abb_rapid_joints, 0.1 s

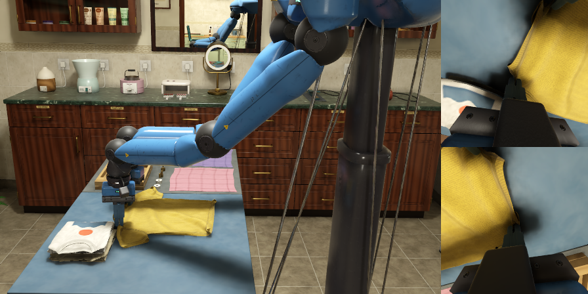R joints -4 25 67 0 -89 -76, 590 -184 23, 4 0 -100, 98 -18 4, 2. L joints -26 38 44 -1 -80 -53, 593 -33 24, 4 0 -100, -98 -18 -4, 2. Torso joints 725. Base. Camera 321 1188 644, -3 -95 -30, -100 2 2
T_ROB_R: MoveAbsJ [-3.6,24.6,66.8,-0.1,-89.3,-76.2], vmax, fine, tool0;
T_ROB_R: g_MoveTo 2.4;
T_ROB_L: MoveAbsJ [-26.3,38.2,43.9,-1.0,-80.3,-53.3], vmax, fine, tool0;
T_ROB_L: g_MoveTo 2.4;
Set_torso [725.4];
Set_base [0.0,0.0,0.0];

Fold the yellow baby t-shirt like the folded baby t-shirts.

T_ROB_R: MoveAbsJ [-3.6,24.7,66.7,-0.1,-89.3,-76.2], vmax, fine, tool0;
T_ROB_R: g_MoveTo 14.4;
T_ROB_L: MoveAbsJ [-26.3,38.2,43.8,-1.0,-80.2,-53.3], vmax, fine, tool0;
T_ROB_L: g_MoveTo 14.4;
Set_base [0.2,0.0,0.0];
